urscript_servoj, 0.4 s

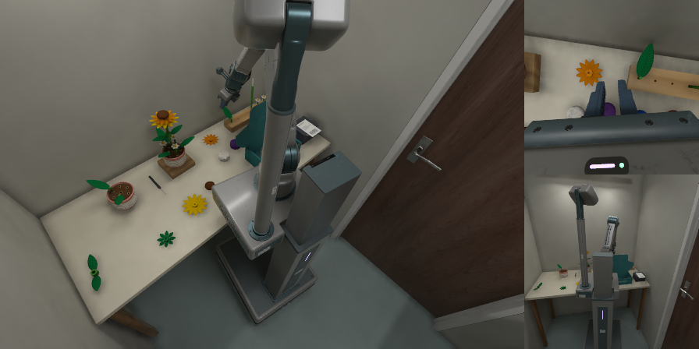R joints 23 26 15 121 26 17 -59, 555 -38 205, 35 17 -92, 42 -91 -1, 18. Torso joints 600. Base. Camera -379 415 1019, 48 -38 -79, -54 -84 8
servoj([0.3961, 0.4514, 0.2533, 2.1069, 0.4505, 0.2938, -1.0284])
rq_move(213)
set_torso([0.600])
set_base([0.000, 0.000, 0.0000])

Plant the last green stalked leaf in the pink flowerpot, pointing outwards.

servoj([0.6318, 0.6704, 0.3719, 2.0817, 0.4658, 0.1237, -1.2011])
